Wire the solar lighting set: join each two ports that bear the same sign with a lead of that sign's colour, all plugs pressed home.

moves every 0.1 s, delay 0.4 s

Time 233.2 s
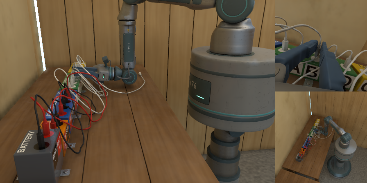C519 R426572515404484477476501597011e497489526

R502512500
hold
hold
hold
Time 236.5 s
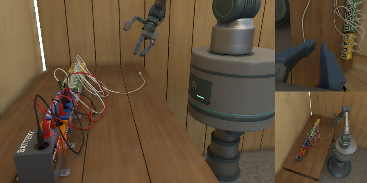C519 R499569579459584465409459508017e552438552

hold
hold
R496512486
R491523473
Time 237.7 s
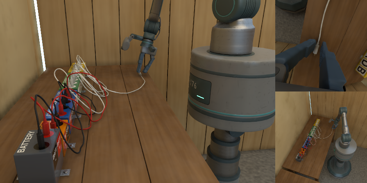C519 R502594579474594480405471486017e542449555

R503507499
hold
hold
hold
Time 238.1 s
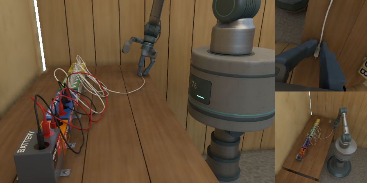C519 R502597579474594480405471486012e541451557

hold
R502498499
R500488499498501500500
R495472499494504503500
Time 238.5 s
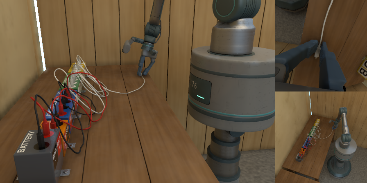C519 R502597579473594480406470486011e542452557

R491459499490508506500
R481449501485512509500
R470446503481514511500
R460447506478515513500
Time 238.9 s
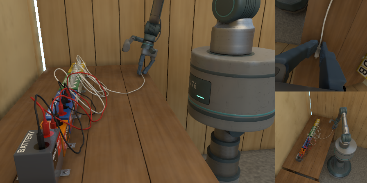C519 R502594579473594479405470487011e542450556

R453450508477515514500
R449454509477515514500
R445458510477516514500
R443463511477516514500
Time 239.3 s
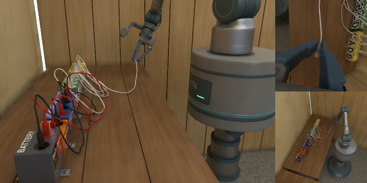C519 R492573580457584465410459512011e547443554

R441466512477515515500
R439471512476515515500
R438476513476515514500
R436483513476515514500
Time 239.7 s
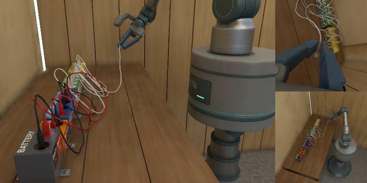C519 R471555584436561454424454545011e546447556

R436491513476515514500
R438505512476515514500
R444520510476514513500
R456538507476513513500
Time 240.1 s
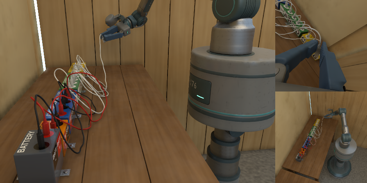C519 R446544589418533453443461573011e539458560

R470549503477512512500
R485549501481510510500
R494540500486507507500
R499523500492504504500
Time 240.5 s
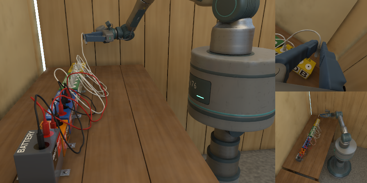C519 R421547594407503463463482591011e528480561

hold
R501501500500501500500
hold
R501502499
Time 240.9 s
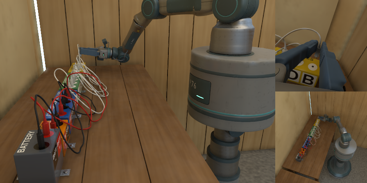C519 R415565594404484475475501597011e521507560

R502508499
R502514499
R502515499
R502512499
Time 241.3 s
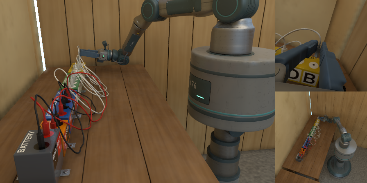C519 R415566595404484477476502597011e521510559

R502509499
R502509499
R502509500500500499500
R502512500500500498500
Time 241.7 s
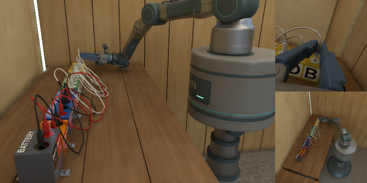C519 R415571595404484477476502597011e521514559

R502514501501500497500
R502516500
R502513500501501497500
hold
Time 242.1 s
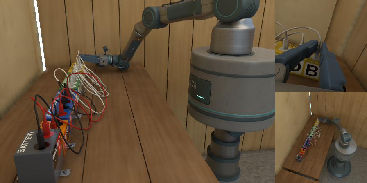C519 R415573595404483476476502597011e522518559

hold
R501508500500500498500
R501505499500500499510
R501504499500500500509
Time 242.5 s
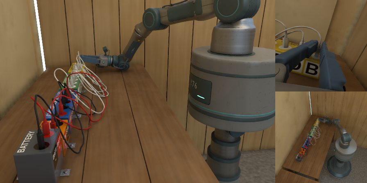C519 R415574595404484477476501597011e522520558

hold
hold
R503497499501500499500
R513496502501500496500
R525495505503499493500
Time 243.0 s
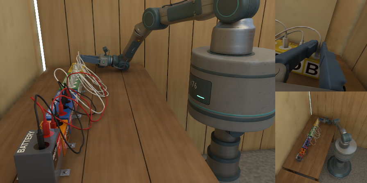C519 R415574595404484477476502597013e522520558

R537494500508493496500
R543494490514484501500
R545494476519477506500
R543492465521474509500
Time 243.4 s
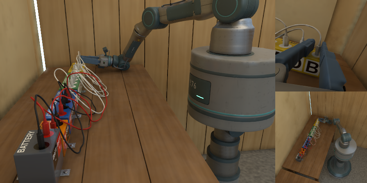C519 R416575595404487476476502597020e522517559

R539491457521472511500
R536492454520471512500
R532492453520471514500
R530492453519471515500
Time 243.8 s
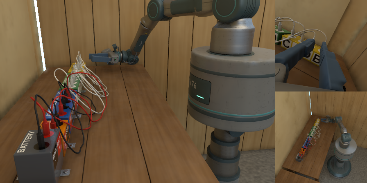C519 R432572592410492458459485590020e529509565

R528492453518471515500
R527492453518471515500
R526492453517470515500
R526493453516469515500
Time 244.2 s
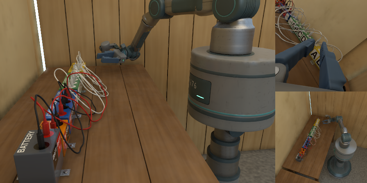C519 R447569574433496426435454561020e530507566

R524494454515469515500
R523493455514469515500
R523493456513468515500
R522493457512468515500
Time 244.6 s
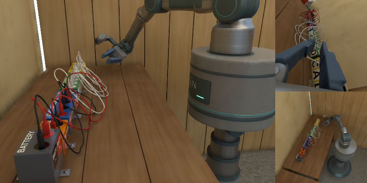C519 R457565556466506406432430520020e524499562

R521494458511468515500
R520494458511467514500
R519494459511467514500
R518493459511467514500
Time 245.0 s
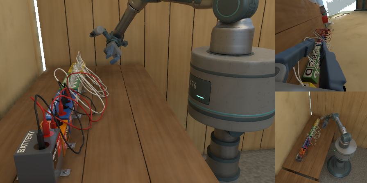C519 R467562538504522403449417479020e516486552

R518493460511467514500
R517493461510468514500
R515494461510468514500
R514494461510468514500
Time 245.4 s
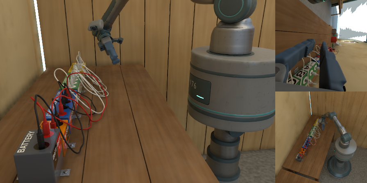C519 R475560522539540417483415450020e508470536

R513493461510467514500
R513492462509468514500
R512492462509468514500
R511491462508469514500
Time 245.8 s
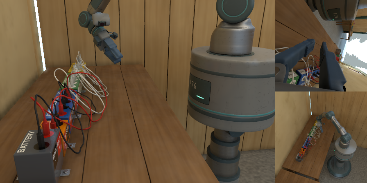C519 R482557506560560447524423440020e506452515

R510491462508469514500
R509491462508469514500
R508491461508468514500
R508490460508468514500
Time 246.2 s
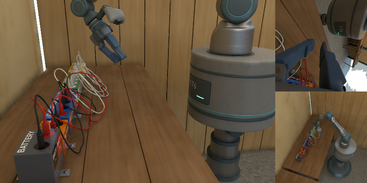C519 R487554491561577485564440452020e513436492

R507490460507469514500
R507490460507469514500
R506489460506469514500
R506488459506468514500
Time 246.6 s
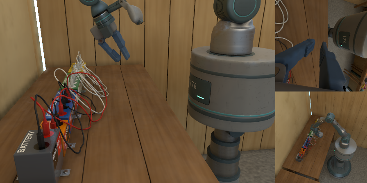C519 R490550475543588519590460482020e526424473

R506487459506468514500
R505487458506468514540
R505486457506469514500
R504484457506468513500
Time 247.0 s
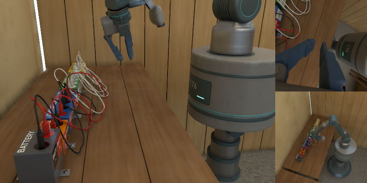C519 R493546459511591541595479521020e542416459

R504481457505468513500
R503478459505469513500
R502479466504474512500
R500482475503480509500
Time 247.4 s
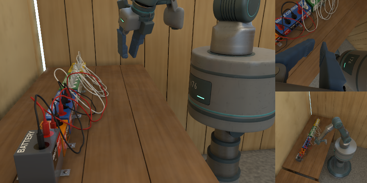C519 R494540441472585545579493561026e556412452

R500490488501489505500
R500497497500496502500
hold
R500501501
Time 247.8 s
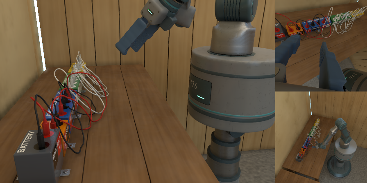C519 R496531424441574532547499588060e567409451

hold
hold
R501500503
R501501504
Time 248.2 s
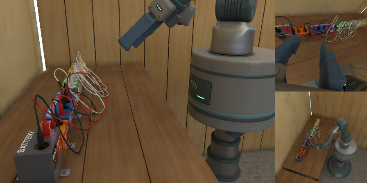C519 R495528421435571527538500593060e569408452

R500501504
hold
hold
hold
hold
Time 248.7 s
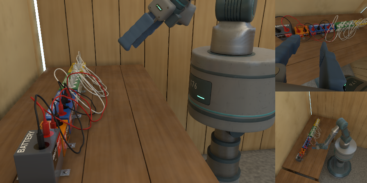C519 R496528421435571527538500593060e569408452

hold
hold
hold
hold
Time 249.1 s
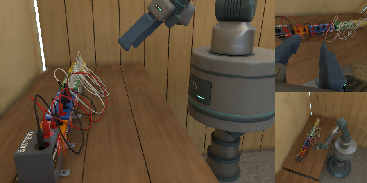C519 R495528421435571527538500593060e569408452

hold
hold
hold
hold
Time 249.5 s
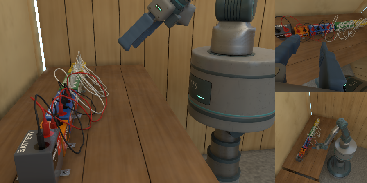C519 R495529421435571527538500593060e569408452

done
